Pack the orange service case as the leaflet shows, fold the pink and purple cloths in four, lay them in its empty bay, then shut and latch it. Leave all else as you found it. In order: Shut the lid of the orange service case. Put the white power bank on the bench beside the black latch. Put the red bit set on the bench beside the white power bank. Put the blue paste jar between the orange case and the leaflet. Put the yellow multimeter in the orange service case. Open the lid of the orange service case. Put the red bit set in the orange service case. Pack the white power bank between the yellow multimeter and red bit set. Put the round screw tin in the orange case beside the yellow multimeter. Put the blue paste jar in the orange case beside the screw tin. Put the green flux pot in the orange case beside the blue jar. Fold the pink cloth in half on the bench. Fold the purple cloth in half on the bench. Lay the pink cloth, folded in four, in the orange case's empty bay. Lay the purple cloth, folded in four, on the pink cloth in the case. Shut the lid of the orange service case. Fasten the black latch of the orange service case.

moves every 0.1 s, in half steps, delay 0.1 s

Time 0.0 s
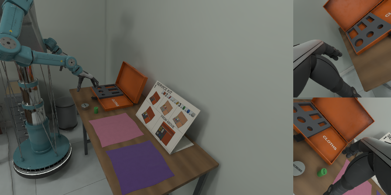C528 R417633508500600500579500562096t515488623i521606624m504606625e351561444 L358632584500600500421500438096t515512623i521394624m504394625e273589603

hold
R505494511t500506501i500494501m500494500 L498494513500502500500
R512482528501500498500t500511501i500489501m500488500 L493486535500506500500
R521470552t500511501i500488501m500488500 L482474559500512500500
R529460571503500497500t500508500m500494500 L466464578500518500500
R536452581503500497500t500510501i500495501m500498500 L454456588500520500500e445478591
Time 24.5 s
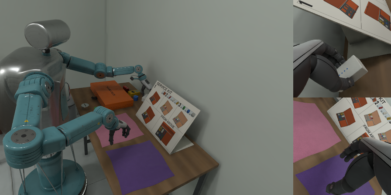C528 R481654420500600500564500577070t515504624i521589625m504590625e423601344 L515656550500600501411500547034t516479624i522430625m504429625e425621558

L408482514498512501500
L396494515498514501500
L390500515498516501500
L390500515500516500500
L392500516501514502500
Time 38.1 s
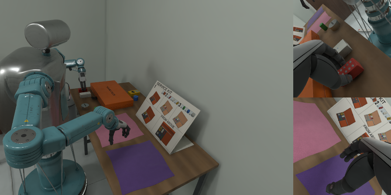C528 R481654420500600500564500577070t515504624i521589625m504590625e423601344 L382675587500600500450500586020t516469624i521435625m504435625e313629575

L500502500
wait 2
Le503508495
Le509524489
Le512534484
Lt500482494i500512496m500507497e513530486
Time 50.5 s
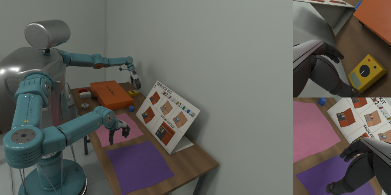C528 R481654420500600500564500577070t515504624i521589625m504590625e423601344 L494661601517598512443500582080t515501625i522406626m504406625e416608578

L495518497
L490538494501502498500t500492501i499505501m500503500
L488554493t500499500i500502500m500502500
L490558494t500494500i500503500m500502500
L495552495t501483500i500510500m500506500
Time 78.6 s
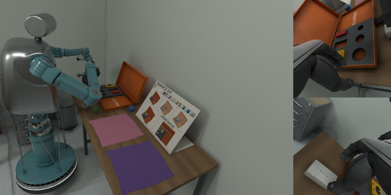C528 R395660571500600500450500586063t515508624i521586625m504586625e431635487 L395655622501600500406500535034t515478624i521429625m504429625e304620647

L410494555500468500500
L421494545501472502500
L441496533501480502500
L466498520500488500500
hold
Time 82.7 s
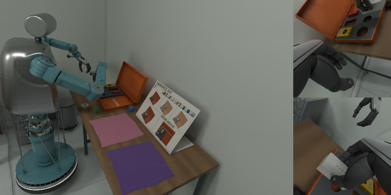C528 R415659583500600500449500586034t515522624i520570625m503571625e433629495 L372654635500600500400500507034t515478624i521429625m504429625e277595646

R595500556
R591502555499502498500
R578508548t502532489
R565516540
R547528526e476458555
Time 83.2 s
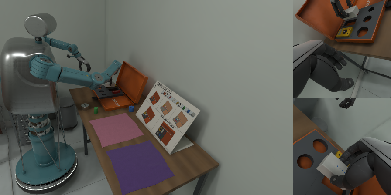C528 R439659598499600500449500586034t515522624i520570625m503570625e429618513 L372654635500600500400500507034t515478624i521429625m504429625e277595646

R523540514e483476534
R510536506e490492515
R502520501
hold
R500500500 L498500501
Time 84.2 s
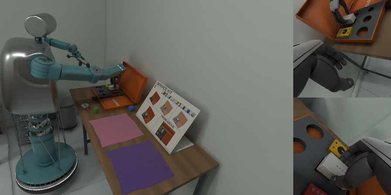C528 R445668601500600500449500586034t515522624i520570625m503571625e425612521 L372654635500600500400500507034t515478624i521429625m504429625e277595646

R499514502
R500518500
R500518500
R500518500
hold
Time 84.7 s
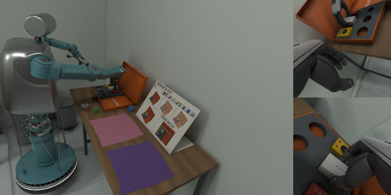C528 R445671602500600500447500585034t515521624i520570625m503570625e422611526 L372654635500600500400500507034t515478624i521429625m504429625e277595646

R504508501
hold
hold
R500500500t501525494i501484496m501491498 L508502477500506500500t500503500i500497500m500496500
R500502500t500509498i500494499m500497499 L518504453500512500500t500508500i500491500m500491500
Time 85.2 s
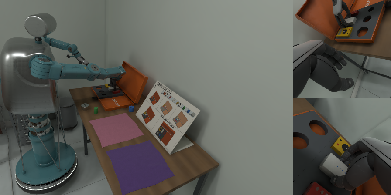C528 R445673602500600500447500585034t514521624i520570625m503570625e420611527 L372654635500600500400500508034t515478624i521429625m504429625e277595646

Rt500499500i500501500m500501500 L525504426500518500500t500514500i500486500m500486500
Rt500499500 L530504408500522500500t500517500i500483500m500484500
Rt500499500i499502500m500502500 L534506399500526500500t500514500i500486500m500486500
Rt500499500i499502500m500502500 L535506396500526500500i500492500
Rt500495500i500506500m500506500 L535506396500526500500
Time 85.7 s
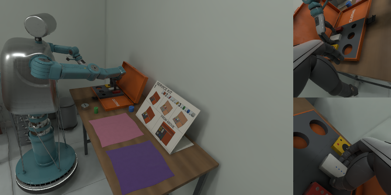C528 R445673602500600500447500585039t514518624i520572625m503573625e420611527 L380655613500600500404500527074t515497624i521408625m504409626e288611647

R500496500t501494500i501509500m500507500 L533506397500526500500
R500478500t501496500i501506500 L533506397500526500500
R501456498t501499500i501502500 L534506401500526500500
R503448482501504502500m501500500 L529504413500522500500
R503448468501510502500t500501500 L524504424500518500500
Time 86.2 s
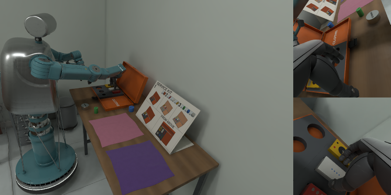C528 R445667601500600500447500585051t515513624i521580625m503580625e423611524 L389657586500600500413500549078t515500624i521407625m504407626e313630643

R502454456500512500500 L523504429498518501500
R502468435500518500500 L527504420498522501500
R506482411500524500500 L531506406500524500500
R506492396501528502500e539522368 L535506396500526500500
R504492397501528502500 L535506396499526498500
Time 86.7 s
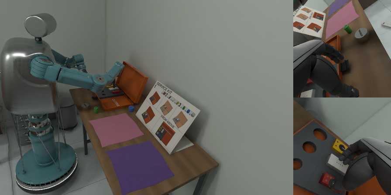C528 R447658584501600500463500593050t515514624i521580625m504579625e437618499 L396658563500600500424499565078t515500624i521407625m504407625e334638632

R503494399501528502500 L532506399499524498500
R504494399501528502500 L532506399500524500500
R506496396501528502500 L534506399500526500500
R506494396498530501500 L532506401498526499500
R504494399498530501500 L525504420498520499500
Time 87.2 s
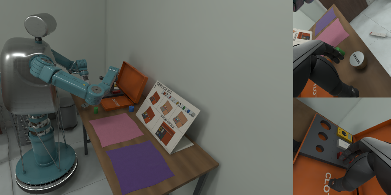C528 R448657556500600501489499599050t515514624i521580625m504579625e440620466 L405660536500600501441499581078t515500624i521407625m504407626e355639614

R507494400501528502500 L520502445500514500500
R506496398501528502500 L511500472
R506496398498528501500 L504500491
R506494398498528501500
R506494398500528500500
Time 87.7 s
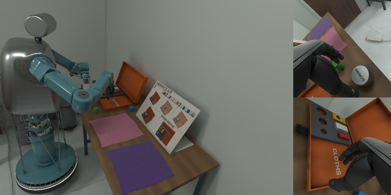C528 R450655529500600500516500599050t515514624i521580625m504579625e433615438 L409660526500600500449499586078t515500624i521407625m504407625e363638604

R508496398500528500500
R507496402498528501500
R505496422499522502500
R503498445501516502500
R502498472500508500500
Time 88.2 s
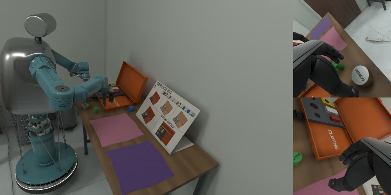C528 R452654505500600500539500592050t515514624i521580625m504579625e419599416 L409660526500600500448500586078t515500624i521407625m504407625e363638604

R502500491
hold
hold
L497504497499510498500t500497500i500502500m500503500
L494512493499518498500t500495501m500501500
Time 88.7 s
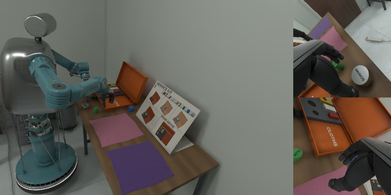C528 R452654503500600500541500591050t515514624i521580625m504579625e416596414 L409660526500600500449500586078t515499624i521407625m504407626e363638604

R500500500 L490522493500526500500t501486501i500508501m500504500
L490528493500532500500t500498500i500501500m500501500
L492542494500528500500t500492500i500505500m500504500
L495552495501518502500t500506499i500498499m500500499
L497552497m500499500
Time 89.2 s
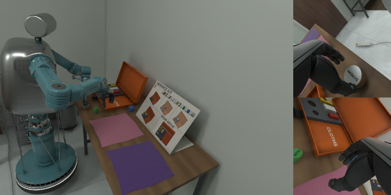C528 R452654503500600500541500591050t515514624i521580625m504579625e416596414 L406669524500600500471500596063t515490625i521413626m504411625e362639604

L499542498500502500500m500499500
L498526501t500503500
hold
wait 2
Lt500497500i500504500m500503500
Lt500495500i500506500m500505500
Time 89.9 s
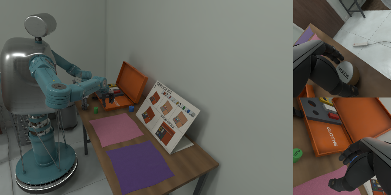C528 R452654503500600500541500591050t515514624i521580625m504579625e416596414 L406676524500600500473500596072t515497624i521410625m504410625e360642603

Li500506500m500505500
Lt500495500i500506500m500505500
Lt500496500i500505500m500505500
Lt500496500i500505500m500505500
Lt500496500i500505500m500505500
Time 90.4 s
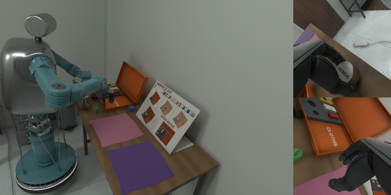C528 R452654503500600500541500591050t515514624i521580625m504579625e416596414 L406676524500600500473500596056t515490624i521419625m504418625e360642603

Lt500496500i500505500m500505500
Lt500496500i500505500m500505500
Lt500501500i500499500m500505500
Lt500494500i500503500m500501500
Lt501480497i500511498m500505498
Lt502468493i500519496m500508497
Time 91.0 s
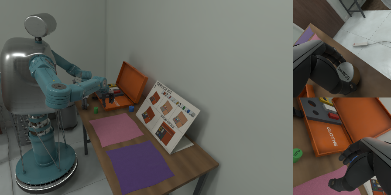C528 R452654503500600500541500591050t515514624i521580625m504579625e416596414 L406676524500600500473500596049t515488625i521424625m504423626e360642603

Lt502467492i499520495m500511497
L500496500t503466492i499522495m500513497
L500478500
L501454502t503467491
L503430512t503466491
L502420530
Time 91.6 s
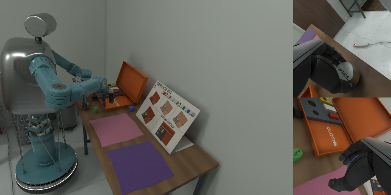C528 R452654503500600500541500591050t515514624i521580625m504579625e416596414 L406671524500600500472500596046t515485625i522425625m504424625e361640604

L505440561
L506470588
L506490602
L507498606
L509500604
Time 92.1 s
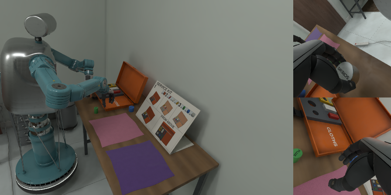C528 R452654503500600500541500591050t515514624i521580625m504579625e416596414 L407659544500600500472500596046t515485625i522425625m504424625e356634619

L509500604
L507500604500500500500
L507500604
L507502604
L509500604
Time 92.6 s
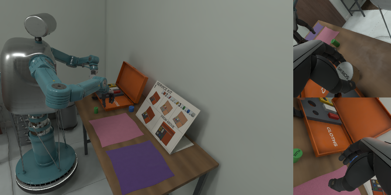C528 R452654503500600500541500591050t515514624i521580625m504579625e416596414 L409659570500600500473500596046t515485625i522425625m504424625e348631629

L509500604
L508502602
L507510596
L505522582
L504534551
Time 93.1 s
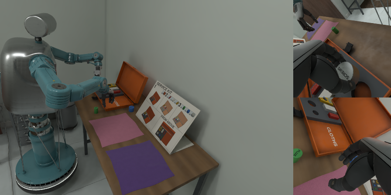C528 R452654503500600500541500591050t515514624i521580625m504579625e416596414 L411660597500600500473500596046t515485625i522425625m504424625e341627636

L502540520
L501530504
L500514500
hold
hold
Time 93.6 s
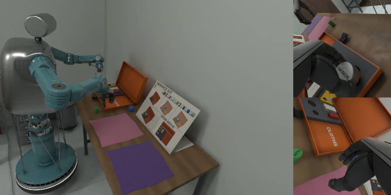C528 R452654503500600500541500591050t515514624i521580625m504579625e416596414 L412668604500600500473500596046t515485625i522425625m504424625e339629636

hold
L501504498
L501510496500502500500
L499514496
L499516498
L500518500
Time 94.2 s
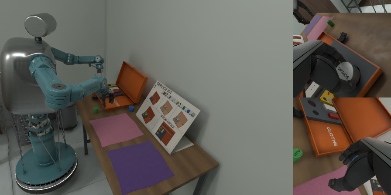C528 R452654503500600500541500591050t515514624i521580625m504579625e416596414 L412669603500600500474500596046t515485625i522425625m504424625e339630635

L500516500
L500510500
hold
hold
hold
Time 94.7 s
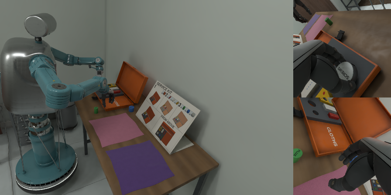C528 R452654503500600500541500591050t515514624i521580625m504579625e416596414 L412673603500600500473500596046t515485625i522425625m504424625e339631635

hold
R515502510500498500500t500497500i500503500m500503500 L500500500t501474494i499517496m501510497
R533504522500496500500t500493500i500507500m500507500 L500502500t500491499i499506499m500503499
R552508537500494500500 Lt500501500i500499500m500499500
R568510547500492500500e549548557 Lt500501500
R576510553500492500500 Lt500501500i500498500m500498500e501494504
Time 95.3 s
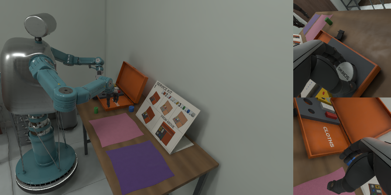C528 R460655508500600500538500593062t515508624i521586625m504585625e421602418 L412673603500600500473500596049t515487625i521423625m504422625e339631635

R577508553499492498500 Lt500501500i500498500m500497500
R577510553499490498500 Lt500504500i500494500m500494500
R577510553499490498500 L500496500t500506500i500492500m500493500
R577510553500492500500 L500478500t500504500i500494500m500495500
R572508550502492499500 L496456501500498500500t500501500
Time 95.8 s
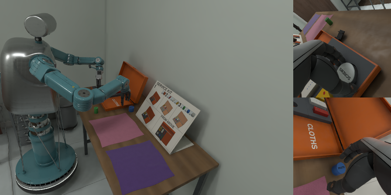C528 R481658522499600500529501596064t515508624i521586625m504586625e434613439 L412672603500600500473500596061t515492625i522416625m504416625e339630635

R557506538501494498500 L484438511500488500500
R539504526499496498500 L473434522500476500500
R520504513 L465452529498470501500
L461476530498466501500
L461490532500464500500
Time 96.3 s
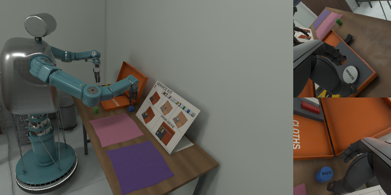C528 R492659530499600500525500597064t515508624i521586625m504586625e440616455 L405658609500600500454500589063t515492625i522415625m504414625e328625642

L461494532500464500500
L461494532500466500500
L459496532500466500500
L460496534500464500500
L460496534498464501500
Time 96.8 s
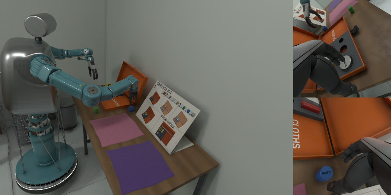C528 R492659530500600500525500597064t515508624i521586625m504586625e440616455 L395657617500600500430500571063t515492625i522415625m504414625e313623646

L461494532498464501500
L461496532500464500500
L461496532501466502500
L460494534501466502500
L459496532500464500500
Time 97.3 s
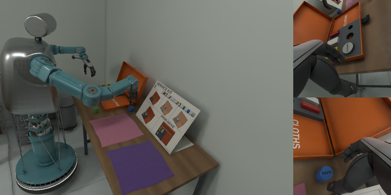C528 R492659530500600500525500597064t515508624i521586625m504586625e440616455 L385655625500600500410500544063t515492625i522415625m504414625e295616648

L459496532500464500500
L461494532500466500500
L463494531500468500500
L470498525500472500500
L478498517500480500500
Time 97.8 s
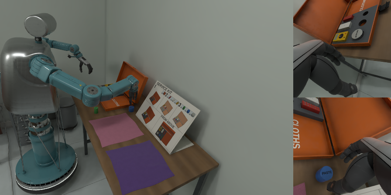C528 R492659530500600500525500597064t515508624i521586625m504586625e440616455 L374654634500600500401500514063t515492625i522415625m504414625e280601647

L490498509500490500500
L497500503
hold
L500500500
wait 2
R502500499
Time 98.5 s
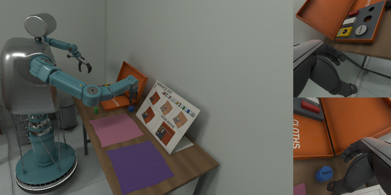C528 R492659530500600500525500597064t515508624i521586625m504586625e440616455 L372654636500600500400500507063t515492625i522415625m504414625e277595646

L502500499
hold
hold
hold
R497518505t500503500i500499500m500499500
R494536508t500510500i500494500m500497500
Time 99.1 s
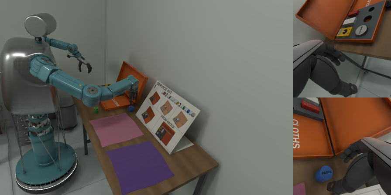C528 R492659530500600500525500597064t515508624i521586625m504586625e440616455 L373654636500600500400500507063t515492625i522415625m504414625e277596646

R494554508t500503500i500498500m500499500
R496558507t500510500i500494500m500496500
R497554503t500497500i500501500m500499500
R498540501i500501500
R500522500
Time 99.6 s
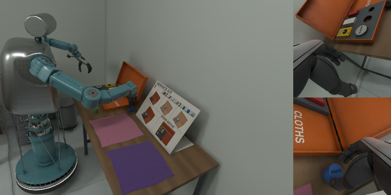C528 R491672532500600500525500597051t515516625i521581625m504583625e438621457 L373654636500600500400500507063t515492625i522415625m504414625e277596646

hold
hold
hold
Rt500505500i500495500m500495500
hold
Rt500505500i500495500m500495500
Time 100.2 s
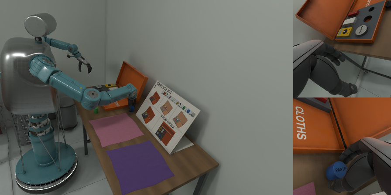C528 R491675532500600500525500597053t515513624i521581625m504581626e438622457 L373654636500600500400500507063t515492625i522415625m504414625e277596646

Rt500504500i500495500m500495500
Rt500504500i500495500m500495500
Rt500504500i500495500m500495500
Rt500504500i500495500m500495500
Rt500504500i500495500m500495500
